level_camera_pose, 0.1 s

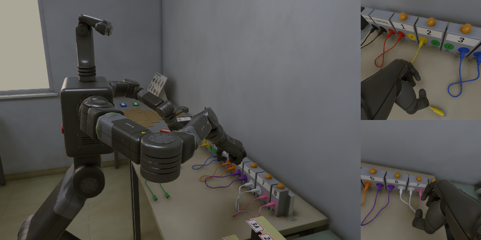R 186 460 945, 0 95 32, 100 0 -2, 12, tips 18 27 106, 17 66 108, 6 43 74, -10 40 66, -22 39 59. L 24 571 1353, 20 87 -44, -44 -33 -84, 12, tips 17 -28 106, 17 -66 108, 7 -43 74, -10 -40 66, -21 -39 59. Base. Camera 652, 0 30 95, 100 -1 0
R547615486500595532600500498012t500500500i500500500m500500500r500500500l500500500 L506643588520587456456467416012t500500500i500500500m500500500r500500500l500500500 B500500500

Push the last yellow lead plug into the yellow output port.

R546615486500595532600500498012i499499500l501500499 L502645582516589456431478431012t500501500
